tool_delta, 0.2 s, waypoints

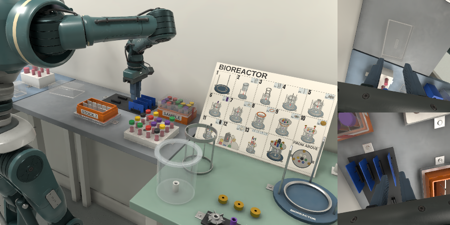R -117 497 1155, 0 100 0, -50 0 -87, 22. L -480 376 1356, 0 100 0, -35 0 -94, 40. Base. Camera 578, 2 44 90, 100 -5 0

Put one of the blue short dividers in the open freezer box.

R500497516500500499488 L500501500500500501500 B500500500
